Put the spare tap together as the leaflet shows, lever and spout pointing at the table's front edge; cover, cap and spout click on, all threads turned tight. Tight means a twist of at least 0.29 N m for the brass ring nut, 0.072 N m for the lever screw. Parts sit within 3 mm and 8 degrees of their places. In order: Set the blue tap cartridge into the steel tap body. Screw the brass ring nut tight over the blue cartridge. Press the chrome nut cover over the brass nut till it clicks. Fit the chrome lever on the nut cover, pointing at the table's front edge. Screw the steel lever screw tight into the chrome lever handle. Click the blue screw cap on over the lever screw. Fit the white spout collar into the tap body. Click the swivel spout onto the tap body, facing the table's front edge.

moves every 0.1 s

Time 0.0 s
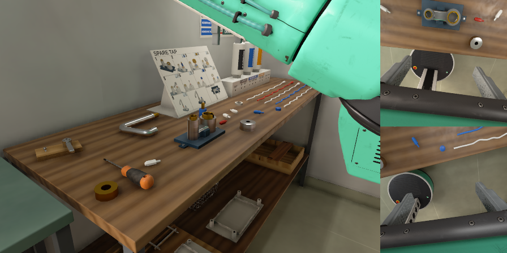C521 R612509522500600500565500576110e694468482 L526510443500600499564501576110e480468363

R500499498 L500499498
B501498495
B502491482
B504483465
B505475450
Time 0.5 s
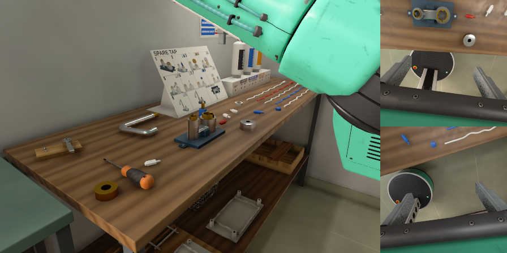C521 R625508525500600500571500571110e703468480 L534510453500600499570500572110e483468374

B506470439
B506467433
B506467433
B505470439
B505475449
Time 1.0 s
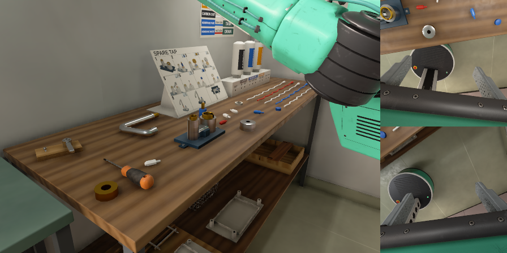C521 R676509532499600499585501553110e739468470 L571510482499600499584501554110e501468416

B504482463
B502491481
hold
R497497497
hold
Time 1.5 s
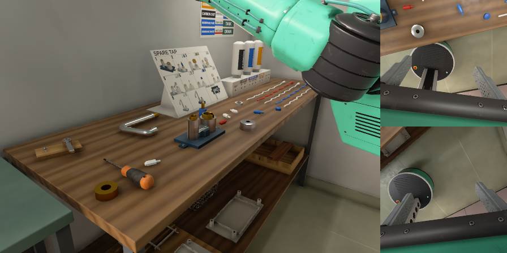C521 R685508531500600500588500548110e749467465 L577510487500600499587501549110e507468428

hold
hold
hold
hold
L488506501500498500495
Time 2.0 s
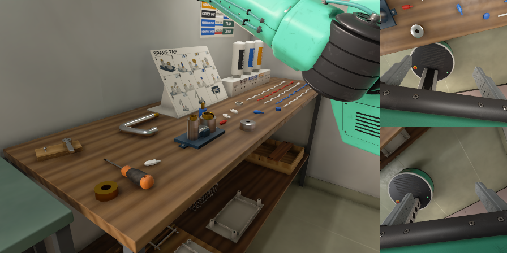C521 R686509531500600499588501548110e749468465 L578510487499600499587501549110e508468428

L478514505500496500487
L466523509500495500500
L458529511500494500490
L453532512501492500500
R500499498 L452533513501492500491
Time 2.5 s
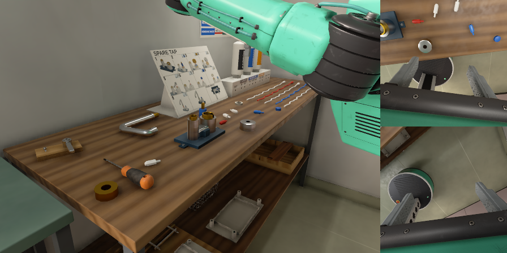C521 R686509531500600499588501548110e749468465 L558524492499600499581501559079e498476424

L451533513501492500500
L450533513500491500491e481519489
L451533513500492500500
L451533514501492500490
L451534513501492500500
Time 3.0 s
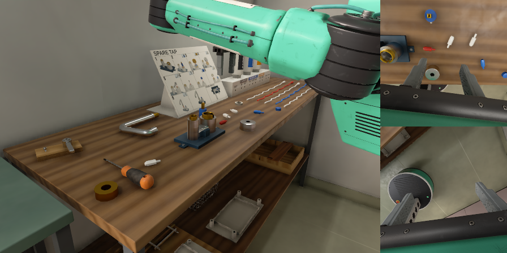C521 R686509531500600499588501548110e750468465 L531543499500600500571500571059e488487418

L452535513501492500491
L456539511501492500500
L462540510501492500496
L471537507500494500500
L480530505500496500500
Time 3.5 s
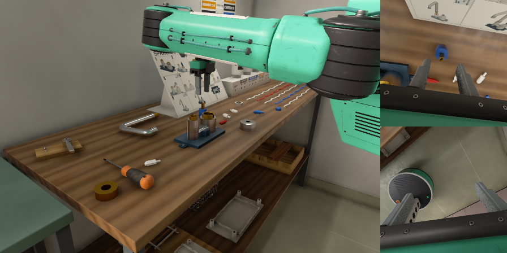C521 R686509531500600499588501548110e750468465 L511563504501600499561500579046e483499416

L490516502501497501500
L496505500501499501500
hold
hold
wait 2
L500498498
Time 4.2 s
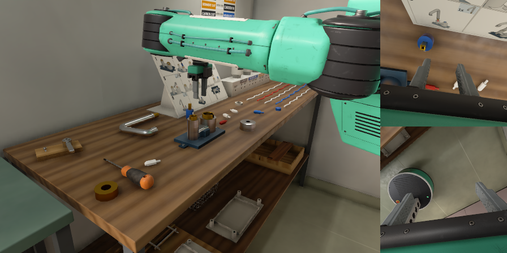C521 R686509531500600499588501548110e750468465 L510566505500600500560500580046e483502416

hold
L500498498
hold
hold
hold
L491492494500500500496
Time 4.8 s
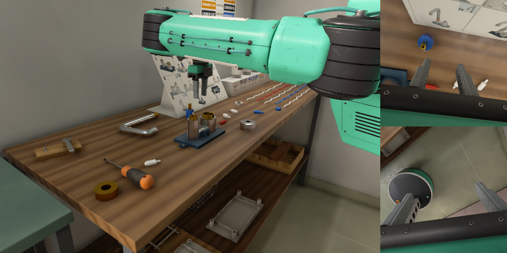C521 R686509531500600499588501548110e750468465 L510566505500600500560500580046e483501415

L482488489500501500492e493492490
L476502486500502500500
L475522486
L484531491500501499500
L494529497
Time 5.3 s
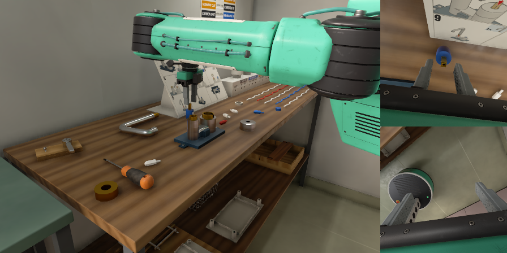C521 R686509531500600499588501548110e750468465 L500573499501600500562500579038e479503409

L500517499
L500505498500500501462
hold
hold
hold
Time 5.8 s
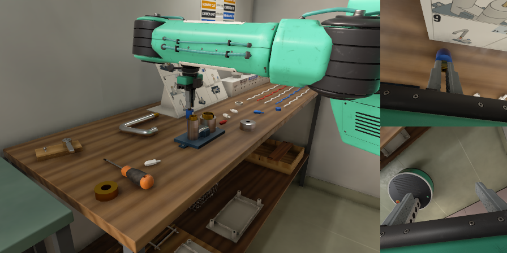C521 R686509531500600499588501548110e750468465 L500575499500600500562500579009e479505409

hold
hold
L500499499
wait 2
L500488499
L500474499
L500457497
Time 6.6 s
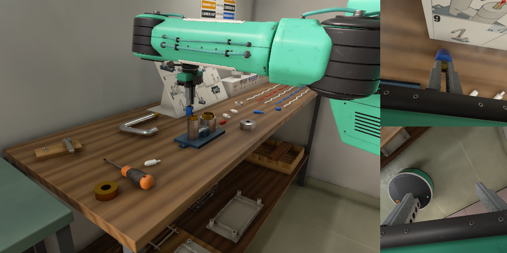C521 R686509532500600499588501548110e750468465 L500571499500600500562500579009e478503409

L502447492
L508448477500499500500
L514459459e487478472
L519475445500499499500e483485464
L521490438e481495459
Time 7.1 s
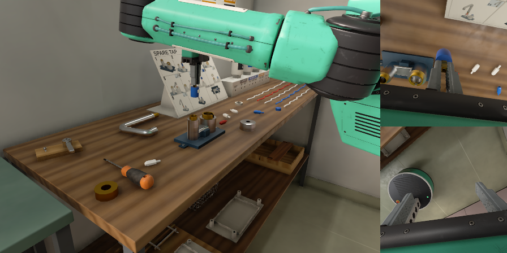C521 R686509531500600499588501548110e750468465 L506548485499600501561500579009e473492397

L521500437499499499500e483501461
L520504442e486501464
L515510457
R500499499 L510515473
L505513487
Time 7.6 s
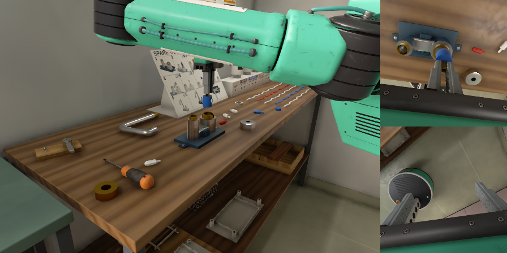C521 R686509531500600499588501548110e750468465 L515552460500600500560500580009e467493380

hold
hold
hold
hold
L500501499
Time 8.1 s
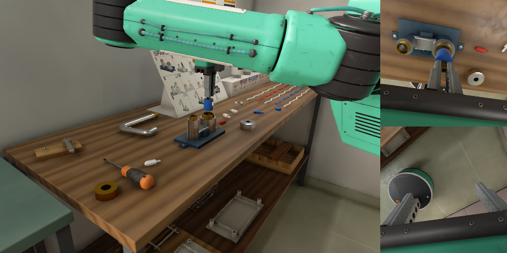C521 R686509531500600499588501548110e749468465 L516553459500600500560500580009e467494380

L499503499
L499504498
L499504498
L500504498
L500504499
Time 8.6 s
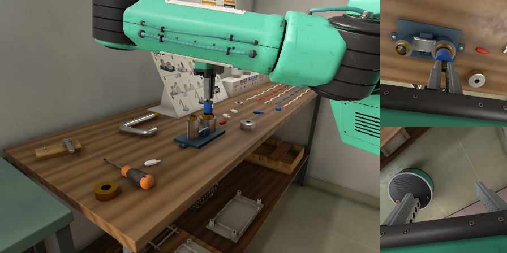C521 R686509531500600499588501548110e749468465 L515555459500600500560500580009e467495380

L500505499
L500505499
L500505498
L500504498
L500505499
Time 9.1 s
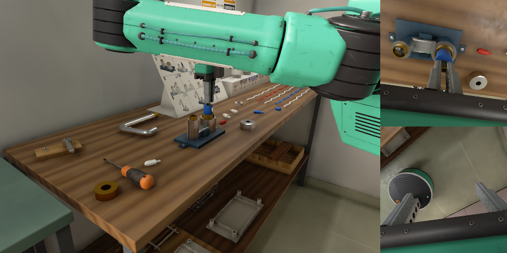C521 R686509531500600499588501548110e749468465 L516558459500600500560500580009e467496380

L500505499
L499505499
L499504499
L500504499
L500505499
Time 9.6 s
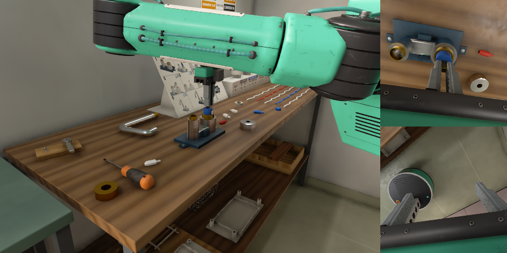C521 R686509531500600499588501548110e749468465 L516561459501600500560500580009e467498380

L500505499
L499505499
L499505499
L499505499
L500505499
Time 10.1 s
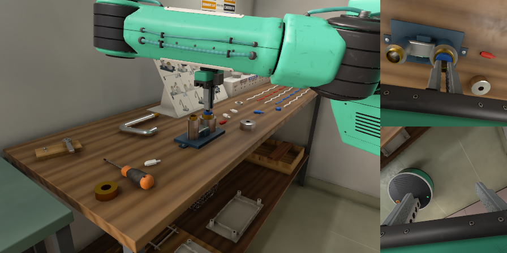C521 R686509531500600499588501548110e749468465 L516564459500600500560500580009e467499380

L500506499
L500499499
hold
hold
hold
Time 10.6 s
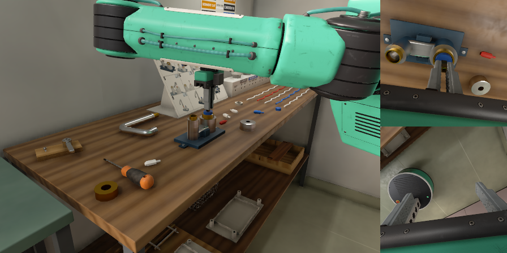C521 R686509532500600499588501548110e749468465 L516564459500600499560500580009e467499380

hold
hold
L499500499
L499501500499500500500
hold
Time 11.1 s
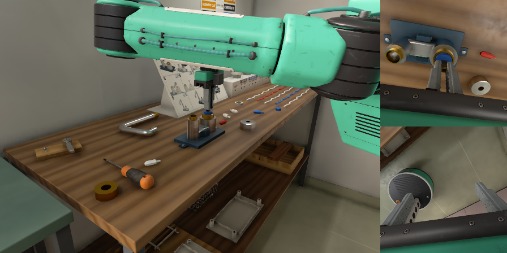C521 R686509531500600500588501548110e749468465 L516564459500600499560501580009e467499381

L498502499
hold
L499502498
hold
L500501499
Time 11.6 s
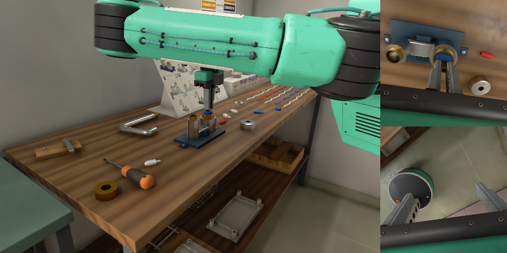C521 R686509531500600499588501548110e749468465 L516564459500600499560501580009e467499381

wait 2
L499502500
L499502499
L499503499
L499504499
L499506499
L499500499
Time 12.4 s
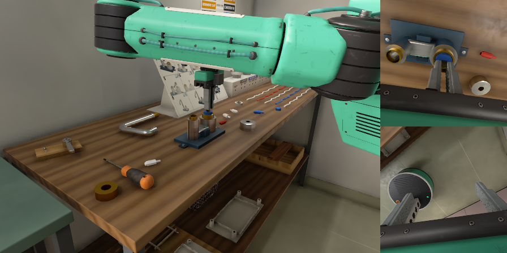C521 R686509531500600500588501548110e749468465 L516564459500600499560501580009e467499381

hold
hold
hold
hold
hold
L499500499500500500513
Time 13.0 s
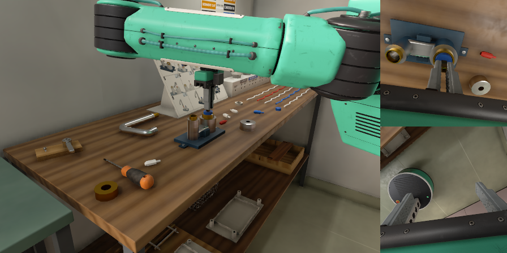C521 R686509531500600499588501548110e749468465 L516564459501600499560501580009e467499381

hold
hold
hold
L500498499
L500488499
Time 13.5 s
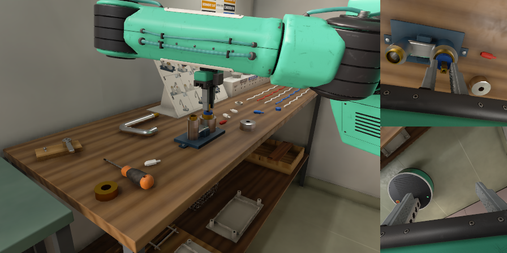C521 R686509531500600499588501548110e749468465 L515564459501600498560501580022e467499381

L499475497500499500506
L490472484501488500500
L479478467501474500508
L469490454500463500500
L464502449500457500508e492506438
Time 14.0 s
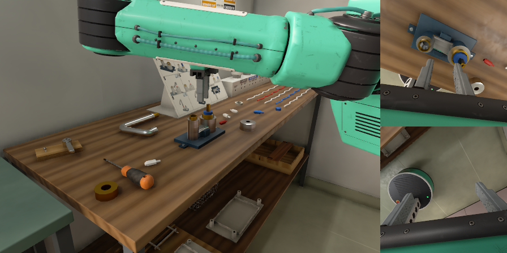C521 R686509531499600499588501548110e750468465 L508554447500600500531500595036e464497365

L463510447500455500500e496511434
L463512447500454499508e501513432
L463511447500454500500
L464511447500454500508
L464512447500454500500
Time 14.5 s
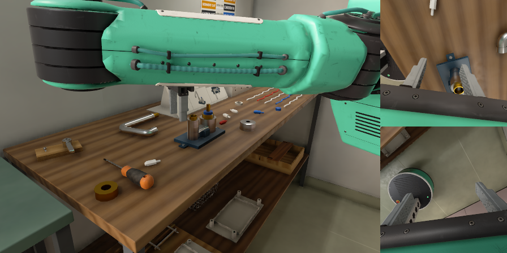C521 R686509531500600499588501548110e750468465 L489560419501600501449500586060e467504328

L463511448500454500507
L463511448499455500500
L464511447499455500508
L464511447500455500500e530516451
L464511448500455500508e530515455
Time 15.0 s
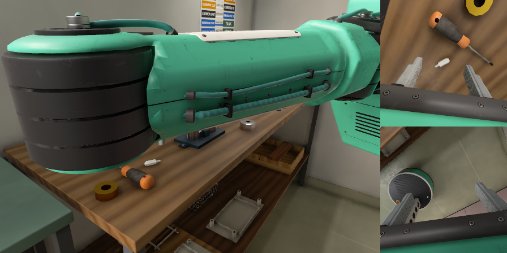C521 R686509531500600499588501548110e749468465 L471566390500600501402500518075e482513298

L465513449500455500500e529513463
L465516450499456500504e527509468
L471518459499464500500e521507477
L479519469500473500500
L488513482500484501500
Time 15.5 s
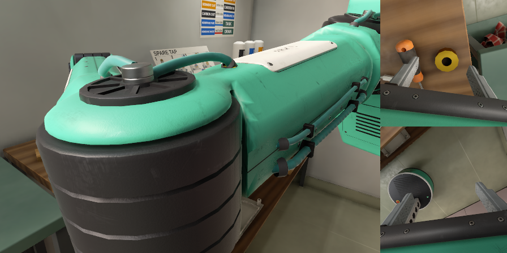C521 R686508531500600500588501548110e749467465 L455575367500600501414501450087e495518283

L496505493
hold
hold
hold
hold
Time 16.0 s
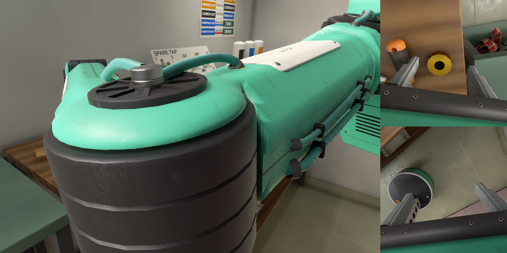C521 R686509531500600500588500548110e749467465 L454576365499600500416500445087e496518282

L501509505500501500484
L500518510500502500500
L499521510
L499518506500501500500
L500511502
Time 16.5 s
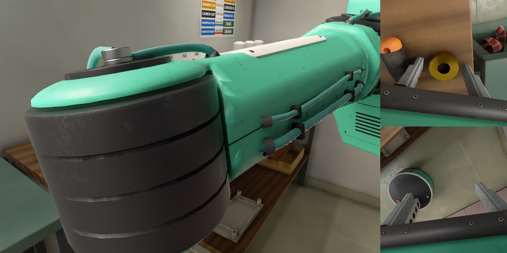C521 R685509531500600499588500548110e749467465 L454585369500600500415500447071e492516285

L500503499500500500460
L500499499500500500460
L500499499500500500460
L501499500500500500490
L501497500500500500490
L501488499500500500490e502505498
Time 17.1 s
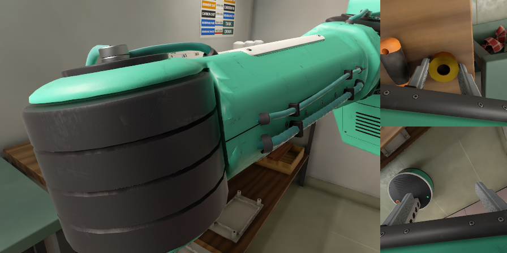C521 R686509531500600500588501548110e749467465 L454585369500600500415500447050e492516286

L502476501501499500500
L509466511501491500500
L519461523500483500500
L528467536499478500500
L535475546500475499500
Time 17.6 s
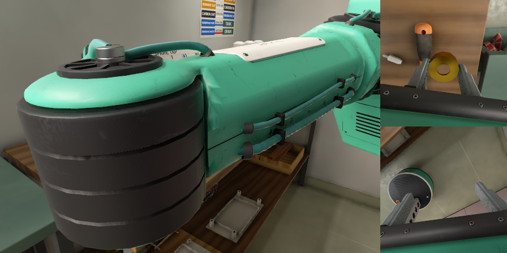C521 R686508531500600500588500548110e749467465 L459571376499600500425500434050e488515290

L538481550500474499500
L539483550500474499500
L539483550500474499500
L539483551501474499500
L539483551501474500500
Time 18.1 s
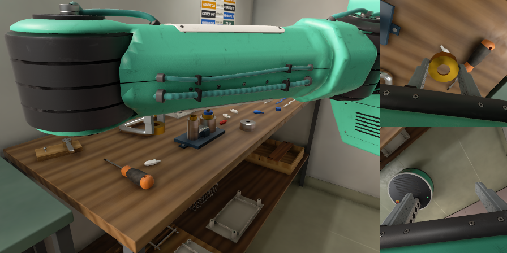C521 R686509531500600500588500548110e749467465 L479560407500600500469500405050e472508314

L539483551500474500500e480479562
L539484551500474499500e485477567
L539486551501473499500e490479566
L539492551501474499500e496481569
L539495551501474500500
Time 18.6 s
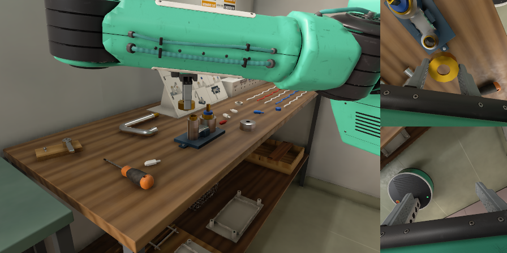C521 R686509531500600500588500548110e749468465 L497554432500600500512500401050e464497349

L538498551500474500500
L536500547500476499500
L529505538501483499500
L520508526501490500500
L510506512501495500500
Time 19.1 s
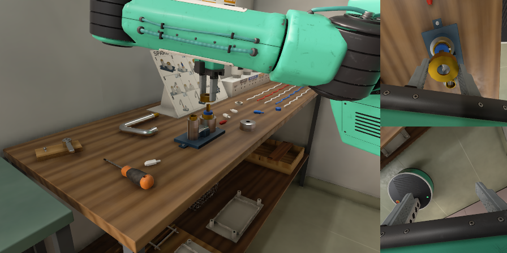C521 R686509532500600499588501548110e749468465 L515555458500600499550500413050e467493379

hold
hold
hold
hold
hold
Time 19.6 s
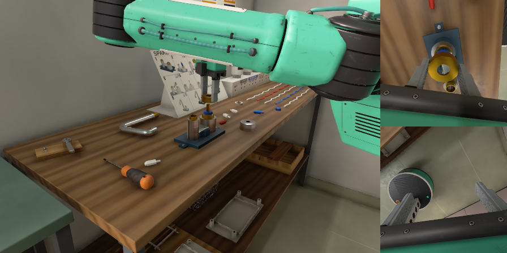C521 R686509531500600499588501548110e750468465 L516556459500600500551500414050e467494380

L499500499
hold
hold
hold
L500502499
L500505498
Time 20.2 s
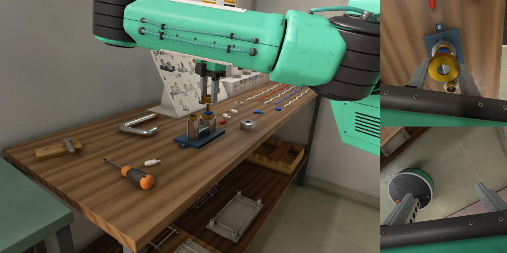C521 R686509531500600499588501548110e749468465 L515556459500600500551500414050e467494380

L499509498500500501500
L499511498e501501503
L500512499
L500511499
L500512499
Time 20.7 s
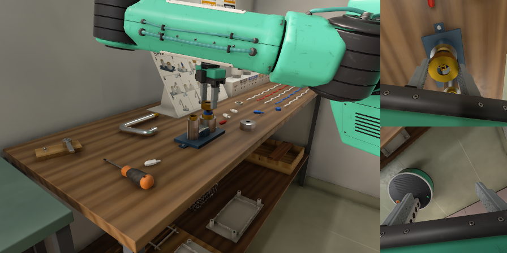C521 R686509531500600499588501548110e749468465 L515562459499600500551500414050e467495381

L500511499
L499508499
L499504499
L500503499
L500503499
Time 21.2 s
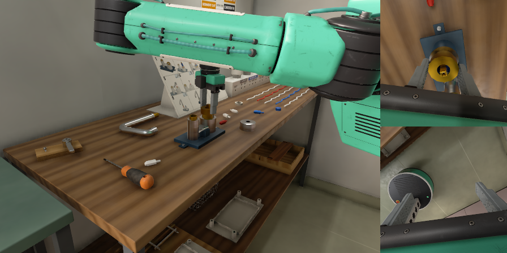C521 R686509531500600499588501548110e749468465 L515567459499600500551500414050e467497381

L500503499
L500503499
hold
L499500499501504500500
L499500499500524500500
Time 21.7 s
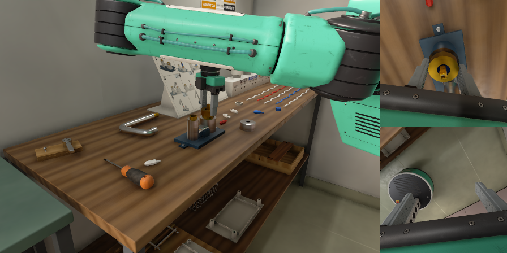C521 R686509531500600499588501548110e749468465 L515568459499600500550500414050e467498381

L500500499500546500500e500502501
L500501498501556500500
L500501498501558500500e499501498
L500501498501558501500
L500501498501559501500
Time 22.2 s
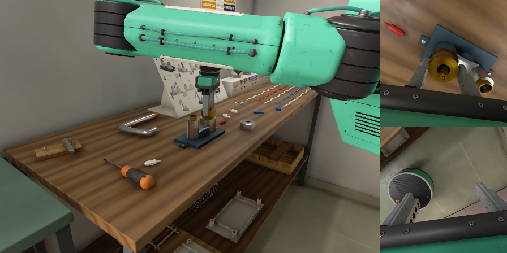C521 R686509531500600499588501548110e750468465 L515568459499600500457500410050e467499381

L500500498501559500500e500501499
L500500498500558500500
L499500498500558500500
L499500498500559500500
L499500498501559501500e500501500
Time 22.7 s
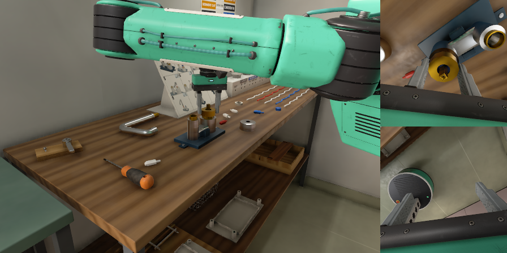C521 R686509532500600499588501548110e749468465 L515568459500600501401500485050e466500380

L499500498501558501500
L499500498500558501500
L499500498500556501500e501501503
L499500498501543501500
L499500498501528501500
